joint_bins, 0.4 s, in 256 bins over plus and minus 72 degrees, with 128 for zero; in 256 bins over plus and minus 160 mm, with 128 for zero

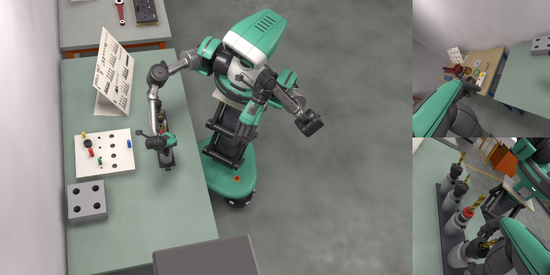R joints 102 29 -113 66 -53 106 37, 472 -188 139, 0 1 -100, -100 5 0, 52, tips 15 13 124, 24 80 125, 6 80 125, -10 40 66, -22 39 60. L joints 120 38 -59 92 82 -115 50, 438 154 539, 0 0 -100, -100 0 0, 96, tips 15 12 123, 21 -106 124, 4 -106 125, -13 -107 122, -28 -104 102. Torso joints 313. Base. Camera 1299 337 1834, -49 -19 -85, -47 88 8

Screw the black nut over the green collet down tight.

139 121 116 150 99 129 66 136 128 128 128 128 128 128 128 128 128 128 128 128 128 128 128 128 128 128 128 128 128 128 255 128 128 128 128 128 128 128 128 128 128 128 128 128 128 128 128 128 128 128
